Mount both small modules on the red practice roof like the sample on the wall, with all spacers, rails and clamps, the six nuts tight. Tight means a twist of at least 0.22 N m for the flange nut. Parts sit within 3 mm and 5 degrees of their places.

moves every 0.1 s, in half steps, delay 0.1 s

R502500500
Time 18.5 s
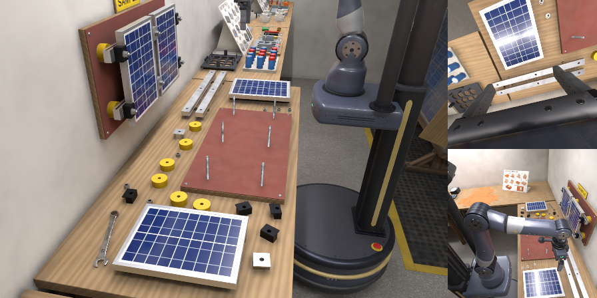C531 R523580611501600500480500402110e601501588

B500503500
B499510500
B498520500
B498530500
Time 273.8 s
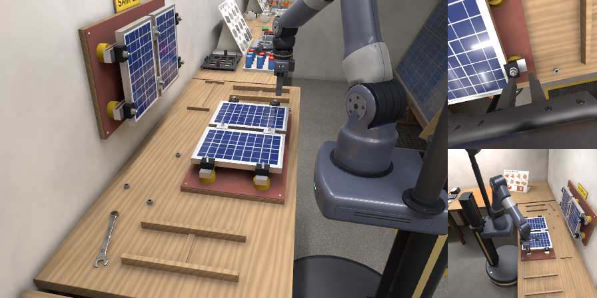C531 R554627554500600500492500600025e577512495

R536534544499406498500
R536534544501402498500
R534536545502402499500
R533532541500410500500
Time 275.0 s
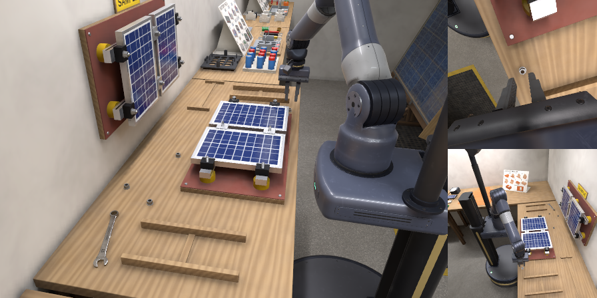C531 R568641571500600500402500522025e581523512

hold
hold
R498498499
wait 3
R499510498
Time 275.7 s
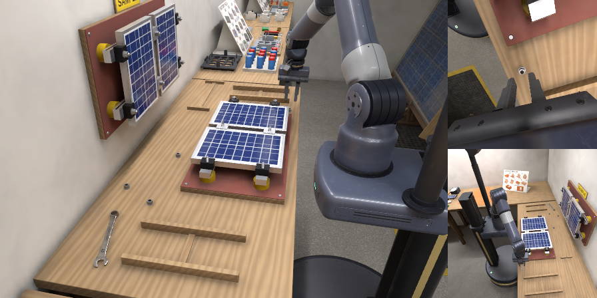C531 R568641571500600500402500522025e581523512

R499522498
R502536499
R502544499
R501540498
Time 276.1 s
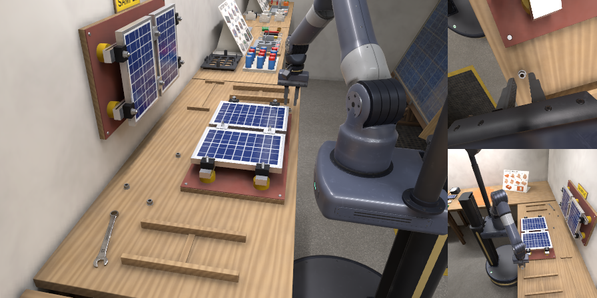C531 R568648571500600500402500522025e580526516

R499528498
hold
R500504500
hold
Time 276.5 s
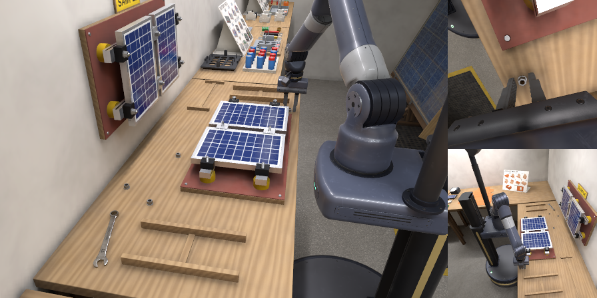C531 R568652571500600500402500522025e580528518

hold
R499498498500502500475
hold
hold
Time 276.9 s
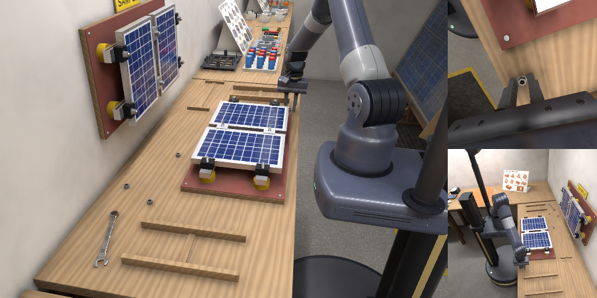C531 R568652571500600500403500523013e580529518

hold
R502496499
R501486498
R499472496500496500500
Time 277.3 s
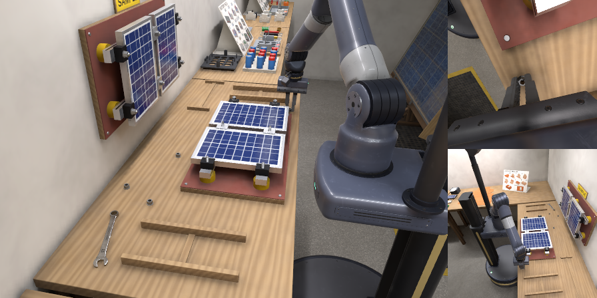C531 R568651571500600500403500523012e580528517

R496452491500486500500
R493436481500474500500
R489434466500456500500
R483442453500438500500
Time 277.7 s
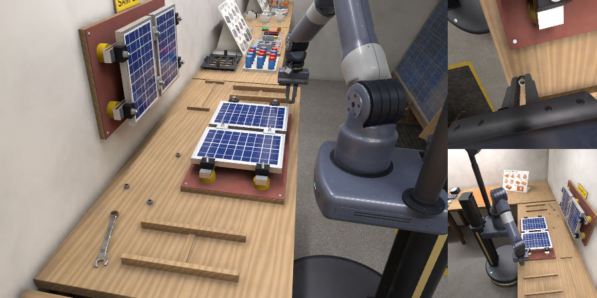C531 R566639567500600500400500503012e580520509

R478460442499422498500
R476472434499410498500
R473480429500402500500
R473486429500402500500
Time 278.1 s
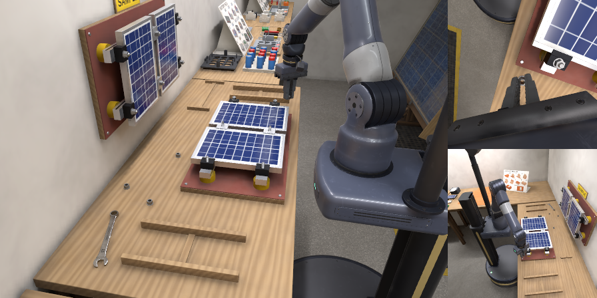C531 R561632553500600501420501441012e579512497

R474488430500404500500
R475488430498402501500
R475488430498404499500
R474488430499402498500
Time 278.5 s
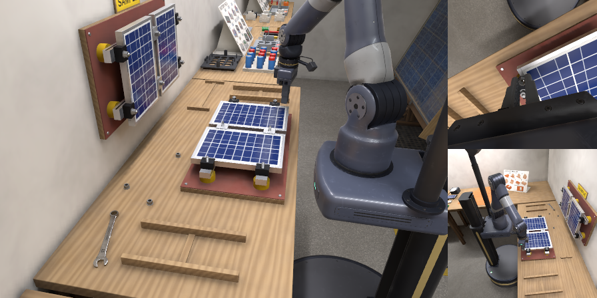C531 R555629538500600500480500402012e579507487

R473488429500400500500
R475488430500404500500
R475486430500404500500
R474486430500400500500
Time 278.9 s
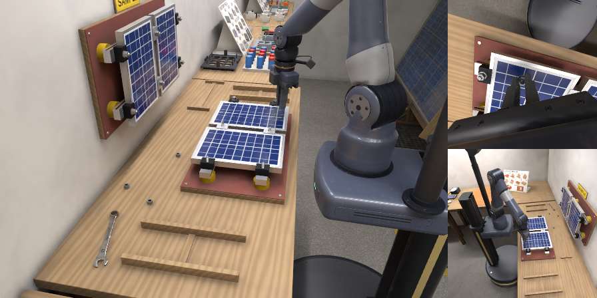C531 R549627522500600501552500415012e579504476

R474488430498402501500
R474488430498402501500
R474488430500402500500
R474488432500404500500
